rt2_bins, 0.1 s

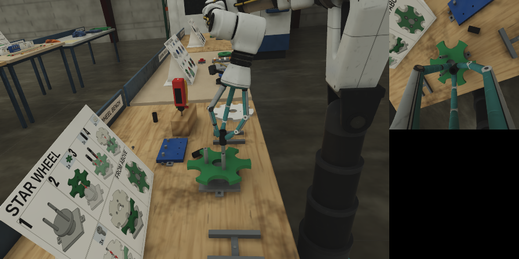R 331 -4 142, 26 17 -95, -80 -52 -31, 17, tips 0 -13 199, 12 8 199, -15 9 199. Base. Camera 265 684 515, 19 -87 -45, -98 -17 -9

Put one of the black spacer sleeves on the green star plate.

0 128 128 120 128 128 128 252 128 128 128 128 129 128 128 128 128 128 128 128
